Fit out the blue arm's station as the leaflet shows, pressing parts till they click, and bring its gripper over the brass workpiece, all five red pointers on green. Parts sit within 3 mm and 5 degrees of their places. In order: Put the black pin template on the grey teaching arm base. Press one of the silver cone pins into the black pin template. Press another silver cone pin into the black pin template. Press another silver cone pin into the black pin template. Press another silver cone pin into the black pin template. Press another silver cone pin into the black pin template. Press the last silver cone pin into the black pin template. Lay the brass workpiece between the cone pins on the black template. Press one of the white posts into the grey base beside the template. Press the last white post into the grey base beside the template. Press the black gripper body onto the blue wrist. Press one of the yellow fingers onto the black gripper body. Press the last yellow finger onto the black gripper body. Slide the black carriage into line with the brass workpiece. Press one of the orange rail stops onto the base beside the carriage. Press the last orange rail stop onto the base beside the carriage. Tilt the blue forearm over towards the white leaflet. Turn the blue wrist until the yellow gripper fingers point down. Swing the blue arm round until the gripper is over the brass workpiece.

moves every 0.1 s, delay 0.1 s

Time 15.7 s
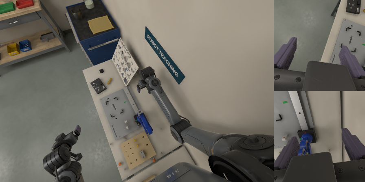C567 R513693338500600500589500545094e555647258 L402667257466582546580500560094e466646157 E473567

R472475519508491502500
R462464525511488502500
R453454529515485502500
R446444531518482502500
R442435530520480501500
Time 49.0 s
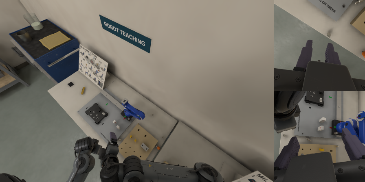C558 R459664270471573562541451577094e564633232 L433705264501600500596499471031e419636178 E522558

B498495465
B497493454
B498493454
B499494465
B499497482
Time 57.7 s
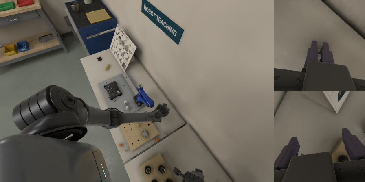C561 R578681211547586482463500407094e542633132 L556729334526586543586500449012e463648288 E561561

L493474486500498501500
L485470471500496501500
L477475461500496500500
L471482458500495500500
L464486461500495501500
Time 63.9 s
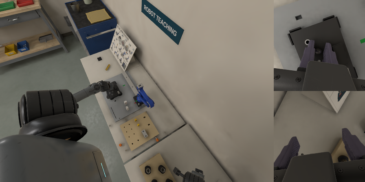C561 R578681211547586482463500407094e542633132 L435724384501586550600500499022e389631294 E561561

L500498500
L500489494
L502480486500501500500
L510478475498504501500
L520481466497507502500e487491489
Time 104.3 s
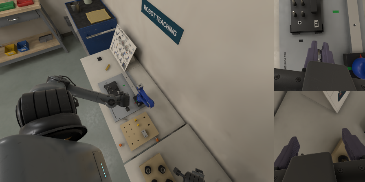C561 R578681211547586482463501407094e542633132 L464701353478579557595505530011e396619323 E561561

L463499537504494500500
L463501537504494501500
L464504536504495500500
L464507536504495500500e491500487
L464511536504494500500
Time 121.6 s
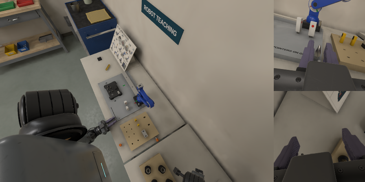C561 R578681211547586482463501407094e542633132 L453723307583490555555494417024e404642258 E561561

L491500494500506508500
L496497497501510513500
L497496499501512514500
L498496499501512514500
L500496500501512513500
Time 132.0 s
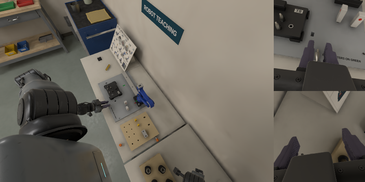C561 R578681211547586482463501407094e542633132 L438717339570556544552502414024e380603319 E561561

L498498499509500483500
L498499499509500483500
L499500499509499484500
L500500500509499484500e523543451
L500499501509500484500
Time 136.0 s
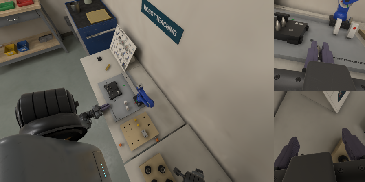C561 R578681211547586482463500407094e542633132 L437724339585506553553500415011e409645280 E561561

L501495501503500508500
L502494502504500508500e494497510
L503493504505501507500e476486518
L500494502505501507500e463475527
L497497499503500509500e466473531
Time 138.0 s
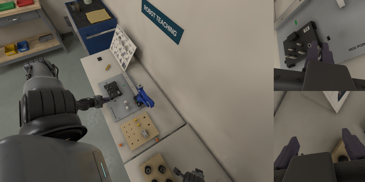C561 R578681211547586482463501407094e542633132 L439713348559565547494562422011e388596332 E561561

L502497509502510516500
L502498509502510516500
L501498508501510516500
L501498508501511516500
L502499509500511516500
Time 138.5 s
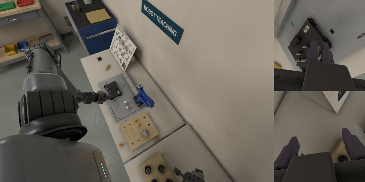C561 R578681211547586482463500407094e542633132 L440712352545580540461558428011e395584342 E561561

L502499509500511515500
L502499509499512515500
L501500508499512515500
L501500509498512514500
L502501509497513514500
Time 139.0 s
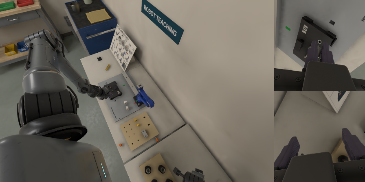C561 R578681211547586482463501407094e542633132 L441712357528591532432542440011e401575347 E561561

L502501509497513514500
L501502508497513514500
L500504507496513514500
L501506506495513513500
L500508505495513512500
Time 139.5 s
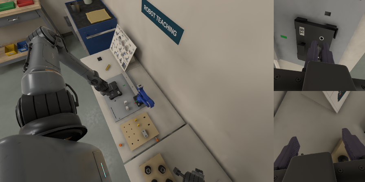C561 R578681211547586482463500407094e542633132 L441713362510597521411518459011e403575348 E561561

L499509503495513512500
L499512501496510509500
L500516500
L500513499
hold
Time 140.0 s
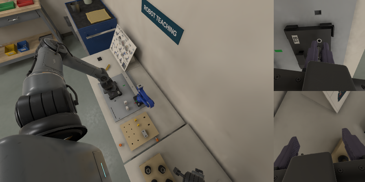C561 R578681211547586482463500407094e542633132 L441719363497599513403500476011e403587346 E561561

hold
hold
L500500500498500499500
L500501499497500499500
L500502500
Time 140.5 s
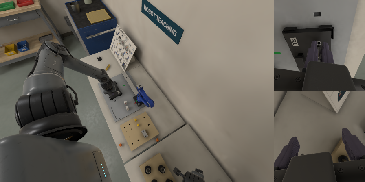C561 R578681211547586482463500407094e542633132 L441720363497599512403500476011e402588346 E561561

L501504500499500500500
L500505500
L500504500
L500504500
L500504500
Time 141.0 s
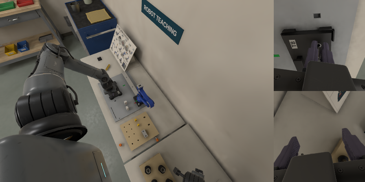C561 R578681211547586482463500407094e542633132 L441722363497599510403500476011e403590345 E561561

L500503500
hold
hold
L500503500
L500506500
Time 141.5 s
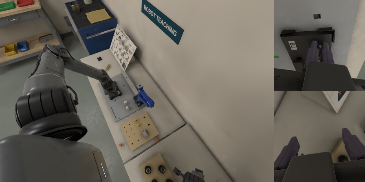C561 R578681211547586482463500407094e542633132 L441723363497599510403500476011e403591345 E561561

L500508500
L500508500
L500507500
hold
L500501500
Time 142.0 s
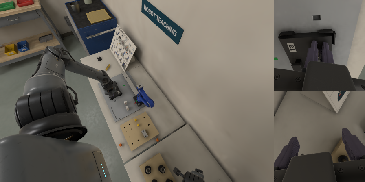C561 R578681211547586482463500407094e542633132 L441725363497599510403500476011e403593344 E561561

L500499500
hold
hold
L500499500500500500511
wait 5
L500494500
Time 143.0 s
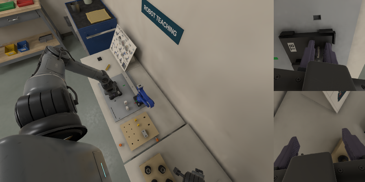C561 R578681211547586482463501407094e542633132 L441725363497599510403500476022e403593344 E561561

L500482499
L500471499
L500466500
L500467500
L501471499
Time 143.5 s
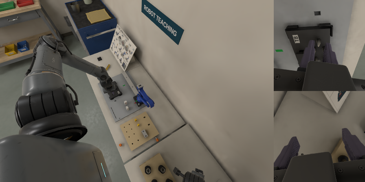C561 R578681211547586482463501407094e542633132 L441714363497599511403500476022e403581348 E561561

L500480499
hold
L500499500
hold
hold
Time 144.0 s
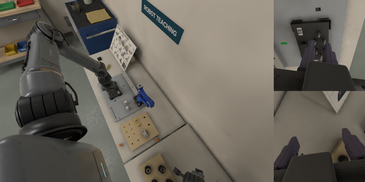C561 R578681211547586482463500407094e542633132 L441705362497599510403500476022e405571350 E561561

L500500500
hold
R499499507501498500500
R495497523503494500500
R490492544507487499500e507505520
R484486566510481498500e511505529
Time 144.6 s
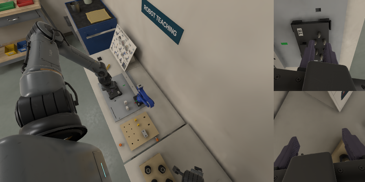C561 R577681214547587484466502406094e542634134 L442705362497599510403500476022e405571350 E561561

R475477584513475497500e513506540
R464467598515469495500e515504549
R451457604516464492500e516500555
R438448603516460489500
R427444594516459486500
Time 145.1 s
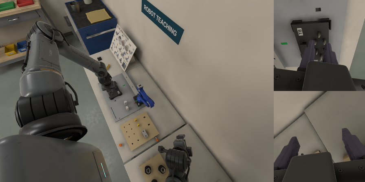C561 R560665262550580532519526405094e550636158 L442705362497599510403500476022e405570350 E561561

R418444581516460485500e515482559
R415447564514461484500e510480555
R417455547513465484500e506480548
R426466530511470485500
R439476518508476487500
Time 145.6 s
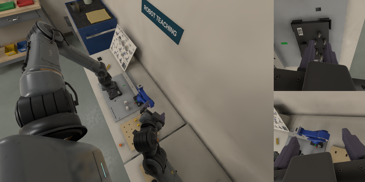C561 R518637302528553580582530452094e557626189 L441705362497599510403500476022e405571350 E561561

R457485510505483491500
R476493504503490495500
R491498501
R498499500
hold
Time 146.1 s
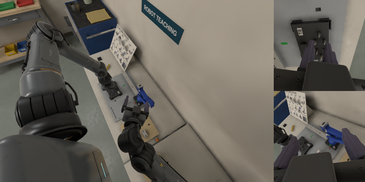C561 R498630308512542590596519478094e558619200 L442705362497599510403500476022e405570350 E561561

hold
B501500501
B504500508
B510500519
B518501532
B525501544
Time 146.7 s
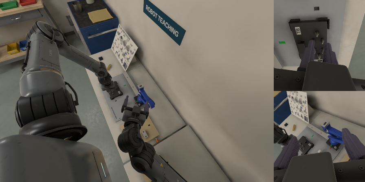C561 R498630308512542590596520478094e558619200 L441705362497599510403500476022e406570350 E561561

B530501555
B535502563
B538503569
B540503573
B541503575
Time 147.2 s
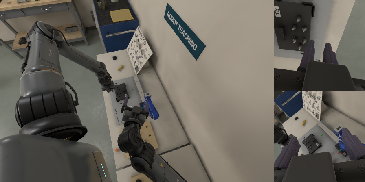C561 R498630308512542590596520478094e558619200 L442705362498599510403500476022e405570350 E561561

B541502574
B539502571
B536502565
B532502558
B527502549
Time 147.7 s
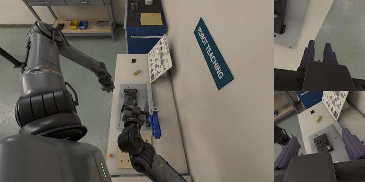C561 R498630308512542590596520478094e558619200 L442705362498599510403500476022e405570350 E561561

B521501538
B514500526
B507500513
hold
hold
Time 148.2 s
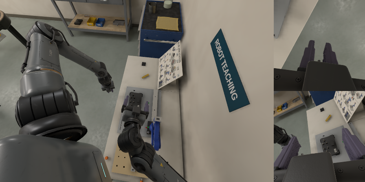C561 R498629308512542590596520478094e558620199 L442705362498599510403500476022e405570350 E561561

hold
hold
hold
R500502500 L500502500
R500509500e500509500 L500509500e500509500
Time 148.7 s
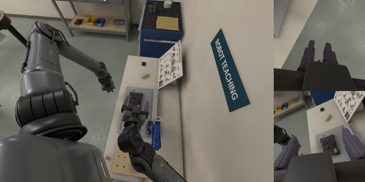C561 R498630308512542590596520478094e558620199 L442705362497599510403500476022e405570350 E561561

R500517500e500518500 L500517500e500516500
R500523500e500522500 L500523499e500523500
R500525500e501519501 L500526500e499527499
R500525500e501519501 L500525500e499526499
R500522500e500520500 L500521500e500521500
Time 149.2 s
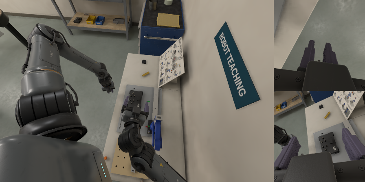C561 R498631308512542590596520478094e558618200 L442707362497599510403500476022e405571350 E561561

R500519500e500520500 L500519501e500518500
R500519500e500520500 L500519501e500519500
R500518500e500521500 L500518500e500517500
R500513500e498522499 L500513499e502511501
Re498513499
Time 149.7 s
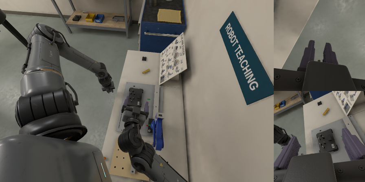C561 R498631308512542590596520478094e558618200 L442706362498599510403500476022e405571350 E561561

hold
hold
hold
hold
R500490500
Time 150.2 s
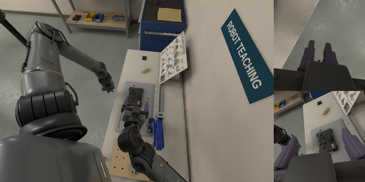C561 R498630308512542590596520478094e558620199 L442705362497599510403500476022e405571350 E561561

R500479500
R500477500
R500480500
R500488500
hold
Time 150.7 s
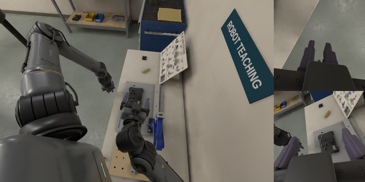C561 R498621308512542590596520478094e554624199 L442705362497599510403500476022e405571350 E561561

hold
hold
L509491514500500500514
L520483528
L529483538
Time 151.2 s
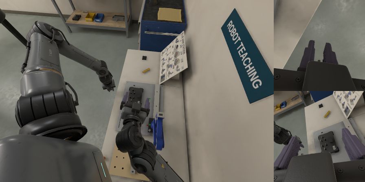C561 R498620308512542590596520478094e553625199 L444703366497599510403500476022e406570350 E561561

L532488540
L533492540
L534495539500501500500
L533496534502506498500
L530497529503511496500
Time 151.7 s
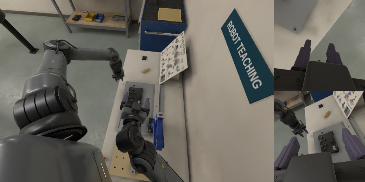C561 R498620308512542590596520478094e553625199 L462697387499599510403501477036e408588348 E561561

L524499525504514496500
L522499522505516495500
L521499520506516494500
L521499519506516494500
L522500517507517495500
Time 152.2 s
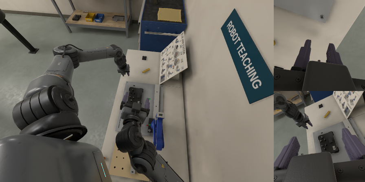C561 R498620308512542590596520478094e553624199 L475696400512598517401511506036e414595348 E561561

L523499518507516495500
L523500517507516495500
L523500516508516495500
L523500516509516496500
L524501515509516496500
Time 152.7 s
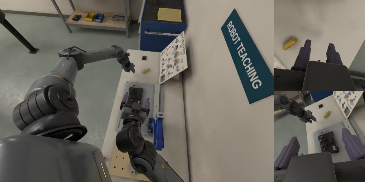C561 R498620308512542590596520478094e553624199 L488696409527593524409516538036e418599348 E561561

L525501514509515496500
L525501513510515496500
L526502512510515496500
L526503510510514497500
L527503508511514497500
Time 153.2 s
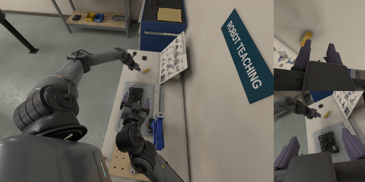C561 R498620308512542590596520478094e553624199 L502697417541586530425513565036e425603348 E561561

L527503505512514497500
L526504503512514497500
L524504501511512497500
L515503500507507498500
hold
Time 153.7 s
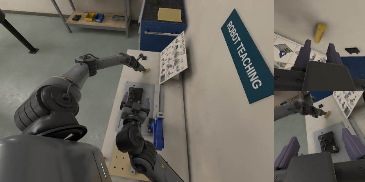C561 R498620308512542590596520478094e553624199 L515699419552578535443501582036e432608347 E561561

hold
hold
L508512506
L516523511499501500500
L518522509
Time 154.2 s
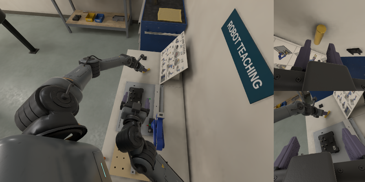C561 R498620308512542590596520478094e553624199 L518703421554577535445500583036e436610346 E561561

L512515507
L504508504
hold
hold
hold
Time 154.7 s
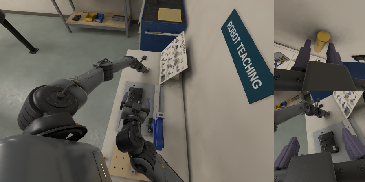C561 R498620308512542590596520478094e553624199 L522708423554577535445501584036e454614343 E561561

L501500500500500501464
hold
L500500500500500500500
hold
hold
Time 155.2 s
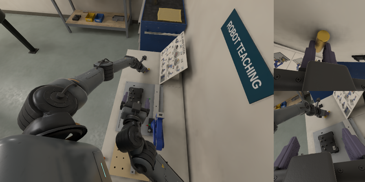C561 R498620308512542590596520478094e553625199 L522708423554577535446500584019e454613343 E561561

hold
L500499500
L500491500
L499481500500499500500
L496473495500496500500
L493470488499492501500
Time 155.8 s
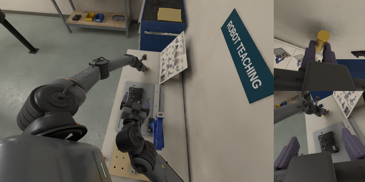C561 R498620308512542590596520478094e553625199 L522703423553577536444500583019e448612345 E561561

L490471480498490501500
L487473470498488501500
L483476462499487501500
L481480458499486501500
L480484457499486500500
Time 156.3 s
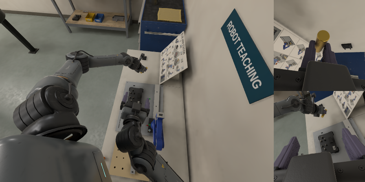C561 R498620308512542590596520478094e553625199 L514689407542579545427500568019e423603348 E561561

L481486456499486500500
L480489456500486501500
L479491456500486501500
L479494455500486500500
L479496455501486500500
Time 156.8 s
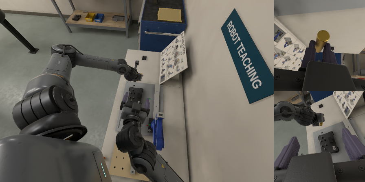C561 R498620308512542590596520478094e553625199 L503682383528580554412500547019e412593348 E561561

L479498454501485500500
L479501454501485500500
L480507457502486499500
L482516462502486499500
L486522469502488500500
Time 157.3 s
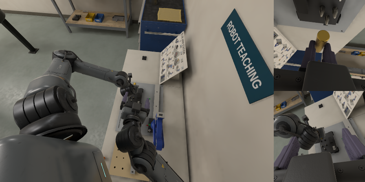C561 R498620308512542590596520478094e553625199 L491683359514577562402500522019e410599345 E561561

L493522484501494500500
L498517497500498500500
L500508503
hold
hold
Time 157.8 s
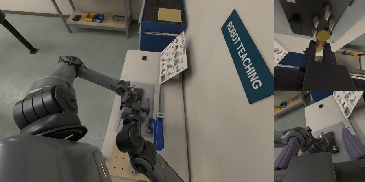C561 R498620308512542590596520478094e553625199 L488691353508577564401500513019e413605343 E561561

hold
L500505500
L500511500
L500512500
L500510500
